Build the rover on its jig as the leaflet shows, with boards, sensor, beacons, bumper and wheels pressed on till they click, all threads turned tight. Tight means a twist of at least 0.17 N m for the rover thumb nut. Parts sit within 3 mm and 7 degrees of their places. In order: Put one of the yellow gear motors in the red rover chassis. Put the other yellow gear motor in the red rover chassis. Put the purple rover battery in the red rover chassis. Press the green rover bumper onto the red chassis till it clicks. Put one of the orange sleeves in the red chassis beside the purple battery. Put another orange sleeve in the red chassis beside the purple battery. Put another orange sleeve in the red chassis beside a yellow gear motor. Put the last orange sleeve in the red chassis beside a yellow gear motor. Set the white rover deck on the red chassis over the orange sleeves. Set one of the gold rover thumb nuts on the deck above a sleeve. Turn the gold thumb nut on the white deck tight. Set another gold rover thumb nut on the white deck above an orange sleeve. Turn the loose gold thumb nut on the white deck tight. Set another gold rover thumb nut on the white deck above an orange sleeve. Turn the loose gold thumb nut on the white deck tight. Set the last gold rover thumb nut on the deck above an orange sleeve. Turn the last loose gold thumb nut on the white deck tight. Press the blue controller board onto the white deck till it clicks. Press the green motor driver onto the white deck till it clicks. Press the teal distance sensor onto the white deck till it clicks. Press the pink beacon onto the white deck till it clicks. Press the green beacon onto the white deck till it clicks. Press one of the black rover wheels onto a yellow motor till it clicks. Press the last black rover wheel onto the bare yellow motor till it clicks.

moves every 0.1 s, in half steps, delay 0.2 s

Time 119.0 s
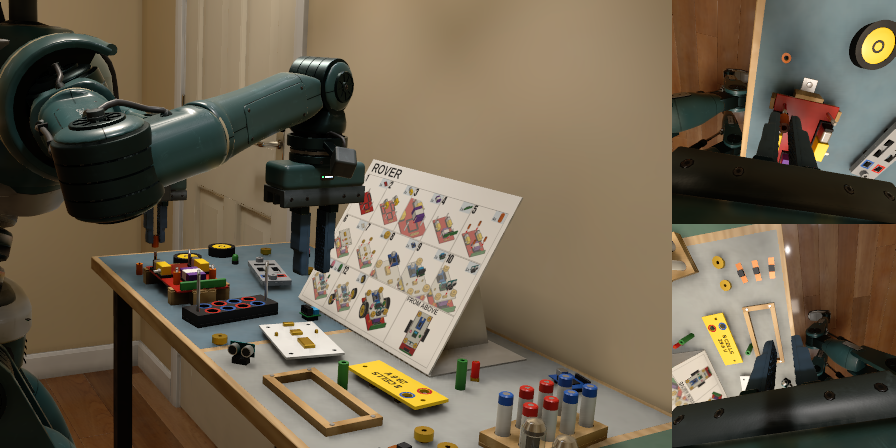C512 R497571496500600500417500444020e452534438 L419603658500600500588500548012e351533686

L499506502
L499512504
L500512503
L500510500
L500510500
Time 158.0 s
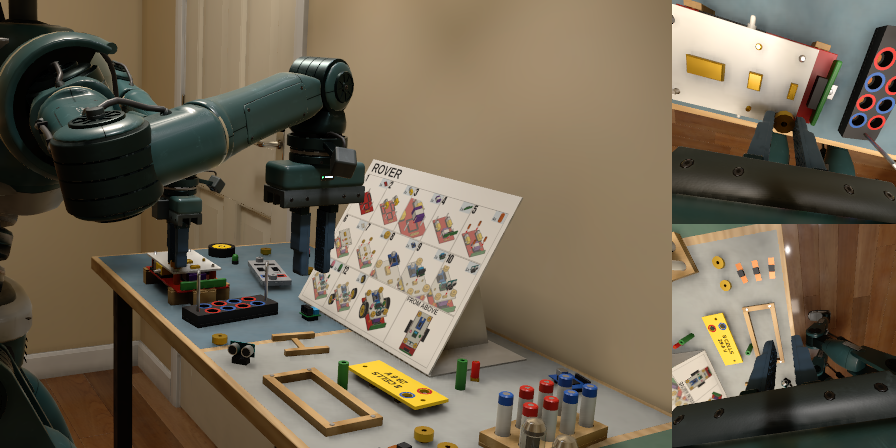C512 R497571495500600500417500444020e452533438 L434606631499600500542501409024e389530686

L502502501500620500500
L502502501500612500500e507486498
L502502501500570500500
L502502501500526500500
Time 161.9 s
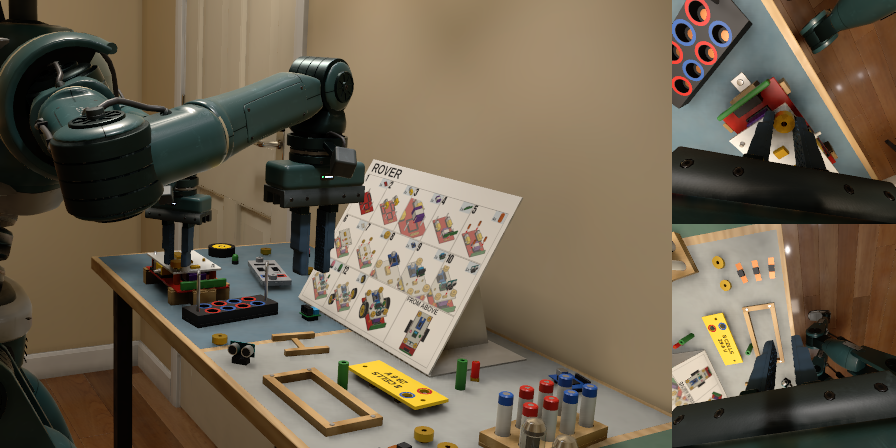C512 R497571495500600500417500444020e452533438 L434606631499600500410499544024e385542686

L500500500500622500500
L500500500497622500500
L500500500499620502500e503486503
L499500502499620502500
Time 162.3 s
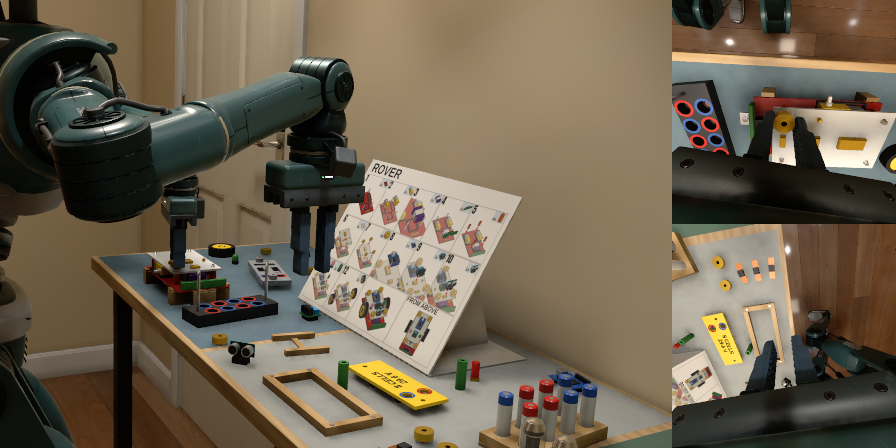C512 R497571495500600500417500444020e452533438 L434606631499600501478499598024e386539686

L499500502497622500500e500482503
L499502502497622500500
L499502502499620502500
L499502502499620502500
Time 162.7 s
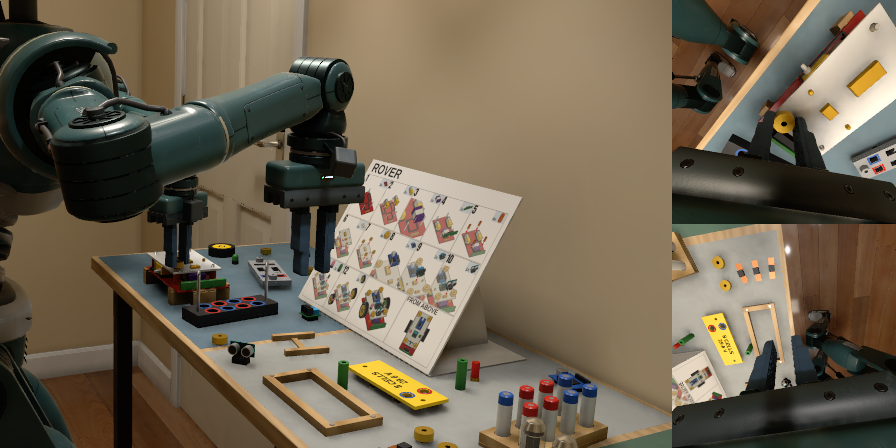C512 R497571495500600500417500444020e452533438 L434606631499600501563500578024e387536686

L499502502499620502500e504484501
L499502502499622502500
L500502503499622502500
L500502503499620502500e506486499
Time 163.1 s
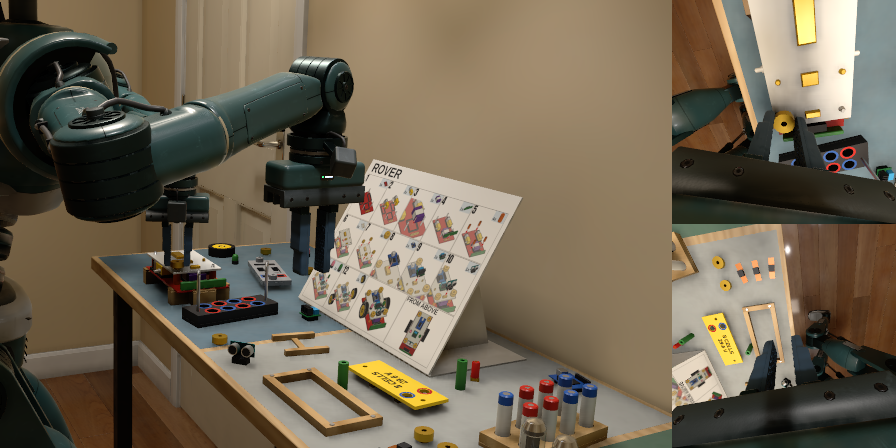C512 R497571495500600500417500444020e452533438 L434607630499600501600501500024e388534686

L500502503500620500500
L500502503500622500500
L500502503500622500500
L502502501500622500500e508484499
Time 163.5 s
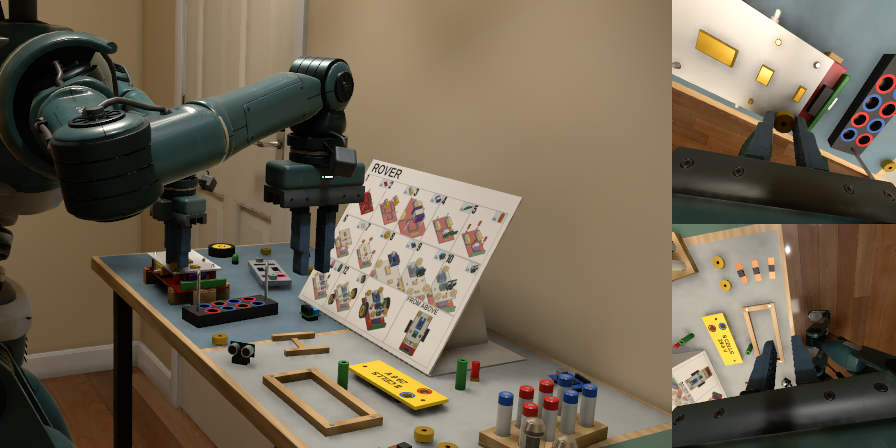C512 R497571495500600500417500444020e452533438 L434607630499600500562501422024e389531686

L502502501500620500500
L502502501500620500500
L502502501500604500510
L502502501500522500506e504492498
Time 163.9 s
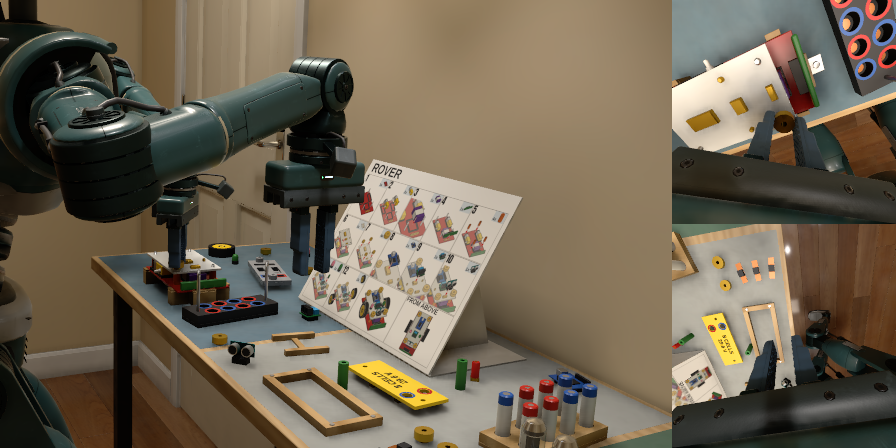C512 R497571495500600500417500444020e452533438 L434607631499600500477500403024e390528686

L500500500500432500500
L500500500500388500500
L500500500500380500500
L500500500500378500500
